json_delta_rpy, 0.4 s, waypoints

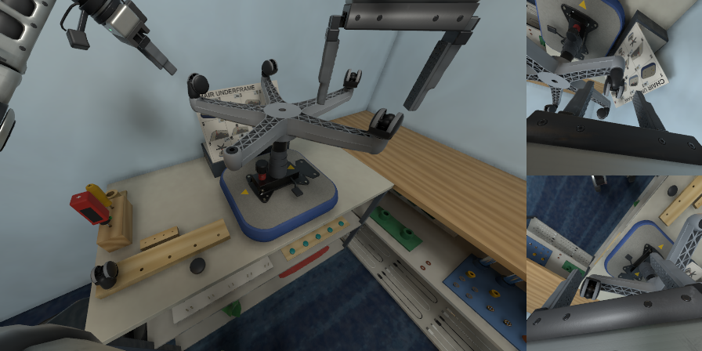R 395 -84 525, 0 0 -100, 0 100 0, 110. L 585 352 508, 46 -32 -83, 59 81 1, 63. Base. Head 10 44. Camera 121 14 615, 71 13 -69, 17 -98 0

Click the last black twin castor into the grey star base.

{"right": {"position": {"x": -0.1, "y": 0.0, "z": 0.3}}, "left": {"position": {"x": -19.6, "y": 2.7, "z": -1.8}, "rotation": {"roll": -0.5, "pitch": 0.4, "yaw": 10.5}}, "head": {"pan": 0.1, "tilt": 0.0}}
